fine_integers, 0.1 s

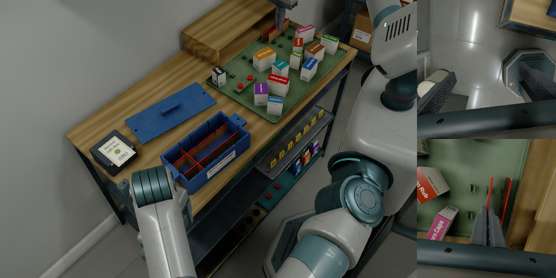R 554 -662 72, 0 1 -100, 96 -26 -1, 2. L 391 448 272, 0 0 -100, 9 -100 0, 128. Base. Camera 116 669 1087, 34 -51 -79, -88 -47 -8
55388,-66228,7177,-24919,-19004,-10,176,39121,44758,27201,-31365,-1342,15,12800,0,0,0

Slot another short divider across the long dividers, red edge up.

55372,-65387,13658,-25158,-18670,-4,0,39113,44767,27202,-31372,-1341,8,12800,5,13,5
